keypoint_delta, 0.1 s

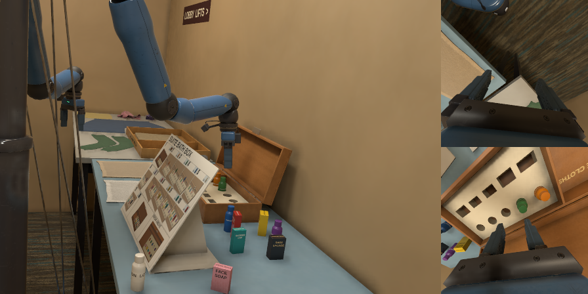R 72 375 1528, 11 99 -5, 5 4 100, 42. L -616 362 1850, 0 100 0, -86 0 51, 94. Base. Camera 1344, 2 20 98, 99 -11 0

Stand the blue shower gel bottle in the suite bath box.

R510496492496501504480500504 L500500500
